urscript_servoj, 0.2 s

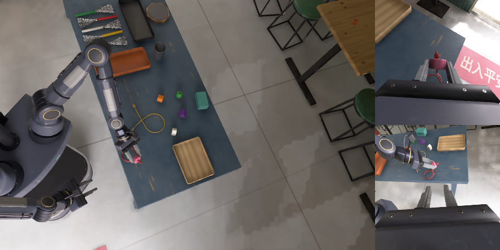R joints -15 12 5 115 35 32 109, 425 8 283, 28 71 -65, 89 -45 -11, 28. L joints 53 32 40 126 14 -12 122, 489 247 98, 68 -26 -69, -24 -96 14, 39. Torso joints 508. Camera 633 -118 1604, -1 40 -92, 85 49 20
servoj([-0.2630, 0.2078, 0.0868, 2.0144, 0.6161, 0.5516, 1.9086]) # right
rq_move(189) # right
servoj([0.9313, 0.5551, 0.7020, 2.2004, 0.2370, -0.2037, 2.1351]) # left
rq_move(165) # left
set_torso([0.508])

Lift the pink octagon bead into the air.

servoj([-0.3826, 0.2904, 0.0577, 1.9050, 0.4770, 0.5818, 2.1085]) # right
servoj([1.1975, 0.6421, 0.9450, 2.1892, 0.0510, -0.1095, 2.0995]) # left
rq_move(187) # left
